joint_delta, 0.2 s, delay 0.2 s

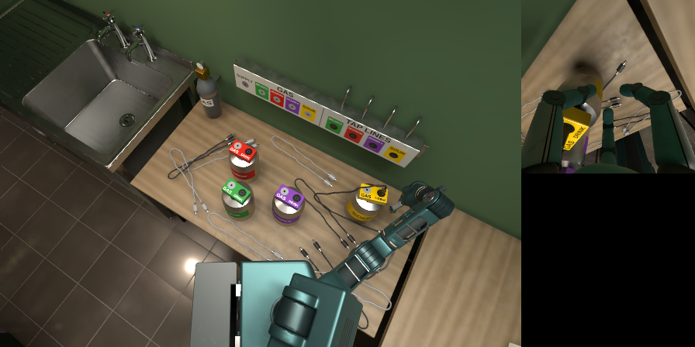R joints -35 48 85 27 -103 152, 487 344 203, -7 -2 -100, -23 -97 4, 42, tips 0 -29 153, 25 15 153, -25 15 153. Torso joints 613. Base. Camera -7 9 1293, -2 41 -91, 100 -1 -2

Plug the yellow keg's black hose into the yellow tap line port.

R529374525493599448501t500500500i500500500m500500500 B500500500
